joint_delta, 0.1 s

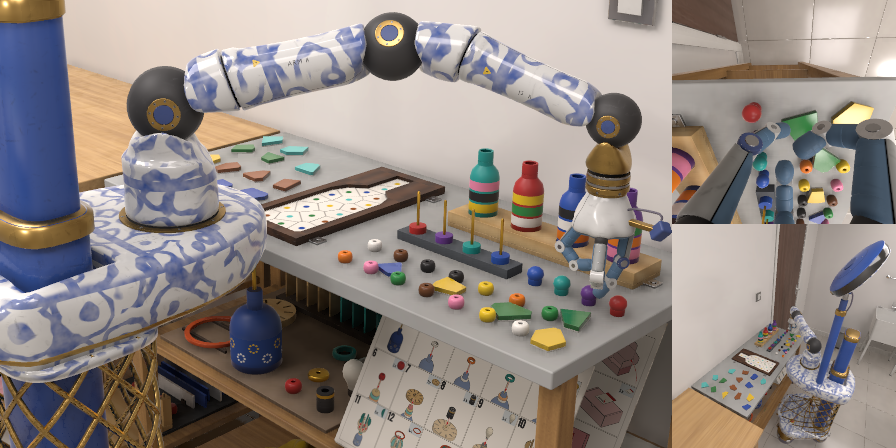R joints 39 71 -39 48 39 71 143, 439 -509 54, 1 0 -100, -86 52 -1, 9, tips 0 0 147, 16 10 108, -16 10 109. Torso joints 518. Base. Camera -812 -1275 708, 64 67 -36, 72 -69 0

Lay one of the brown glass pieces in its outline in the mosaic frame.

R506500500483498520505501i501500501m500500500 B500500500
